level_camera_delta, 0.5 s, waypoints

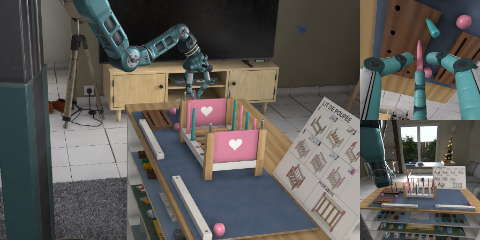R 82 660 1999, 0 100 0, -100 0 -8, 25, tips 0 -21 152, 18 10 153, -18 10 152. Base. Camera 795, 1 36 93, 100 -4 0

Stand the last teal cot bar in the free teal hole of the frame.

R501503499500500499489t500508500i495497500m507496500 B500500500
